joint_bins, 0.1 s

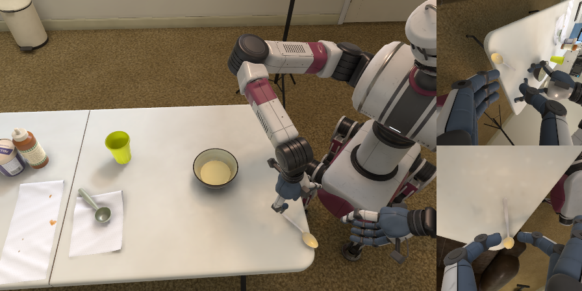R joints 136 37 69 107 108 70 75, 590 -118 87, -5 15 -99, -98 17 8, 24, tips 0 -21 129, 23 102 129, 0 20 131, -23 102 129. L joints 136 52 72 126 97 37 3, 571 52 153, 23 -66 -71, 26 -66 70, 34, tips 0 27 145, 23 -25 147, 0 -25 147, -23 -25 147. Torso joints 66. Camera 1088 12 967, -47 -39 -79, -66 75 2

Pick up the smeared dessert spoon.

135 129 129 132 128 128 131 48 128 128 128 128 128 128 128 128 128 128 128 128 135 130 129 132 126 129 132 69 128 128 128 128 128 128 128 128 128 128 128 128 121
